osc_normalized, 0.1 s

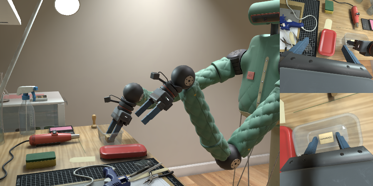R 948 50 26, 49 -1 -87, -1 -100 0, 60. L 879 253 150, 73 -10 -68, -14 -99 0, 110. Camera 1236 1238 395, -33 -93 -15, -94 33 0

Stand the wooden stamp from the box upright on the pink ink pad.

[0.000, 0.000, 0.000, 0.000, 0.000, 0.000, -0.09, 0.000, 0.000, 0.000, 0.000, 0.000, 0.000, -1.00]
